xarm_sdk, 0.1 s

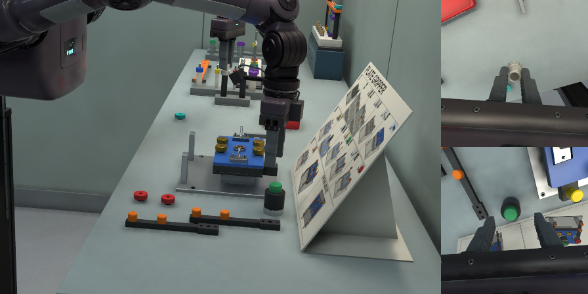R 609 -201 114, 0 0 -100, 16 99 0, 56. L 441 304 183, 0 0 -100, -35 -94 0, 17. Base. Camera 653 -1411 525, -12 94 -32, 99 14 6
right.set_servo_cartesian([608.9, -201.4, 113.9, 180.0, -0.1, 171.1])
right.set_gripper_position(432)
left.set_servo_cartesian([441.4, 304.4, 182.7, 179.9, 0.1, -20.4])
left.set_gripper_position(134)
base.move(0.0, 0.0, 0.0)

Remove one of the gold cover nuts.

right.set_servo_cartesian([589.6, -181.7, 121.4, 180.1, -0.1, 146.6])
right.set_gripper_position(277)
left.set_servo_cartesian([440.9, 304.5, 182.8, 179.9, 0.1, -20.4])
left.set_gripper_position(0)
